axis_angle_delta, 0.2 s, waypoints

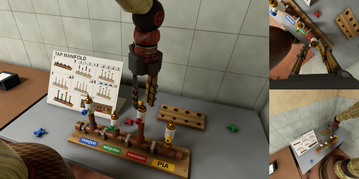R 290 -375 268, 0 1 -100, 45 -89 -1, 42. Base. Camera -177 -322 638, 82 -4 -57, -4 -100 2

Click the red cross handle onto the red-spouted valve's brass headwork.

position: 0.2 0.2 3.3; rotation: -0.03 0.00 1.00 0.7; gripper: 5.6
